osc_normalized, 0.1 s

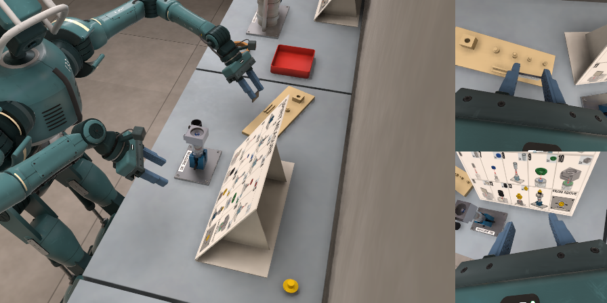R 454 -141 210, 65 29 -70, 40 -92 0, 60. L 594 343 131, 65 -20 -73, -29 -96 0, 39. Base. Camera 818 -903 1092, -18 69 -70, 97 25 1

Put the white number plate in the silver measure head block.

[0.000, 0.000, 0.000, 0.000, 0.000, 0.000, -0.09, -0.062, -0.101, 0.085, -0.007, 0.000, 0.014, 0.41, 0.000, 0.000, 0.000]
